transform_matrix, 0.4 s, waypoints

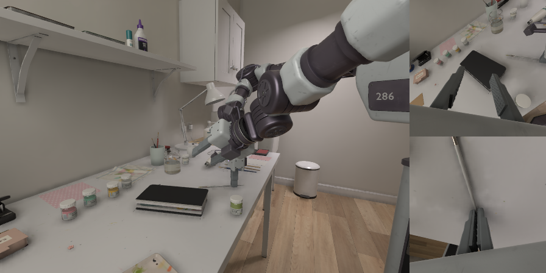R 322 -418 -6, 0 0 -100, -18 -98 0, 3. L 502 -255 182, 40 -73 -55, -86 -8 -51, 54. Camera 663 256 339, -30 -94 -18, -95 31 0
right matrix: 0.984 -0.177 -0.001 0.322 -0.177 -0.984 0.000 -0.418 -0.001 0.000 -1.000 -0.006; gripper: 0.003
left matrix: -0.325 -0.857 0.400 0.502 -0.678 -0.085 -0.730 -0.255 0.660 -0.508 -0.553 0.182; gripper: 0.054

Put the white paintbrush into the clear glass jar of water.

right matrix: 0.881 -0.460 0.109 0.350 -0.462 -0.887 -0.014 -0.441 0.104 -0.038 -0.994 0.039; gripper: 0.000
left matrix: -0.325 -0.857 0.400 0.502 -0.678 -0.084 -0.730 -0.255 0.660 -0.508 -0.554 0.182
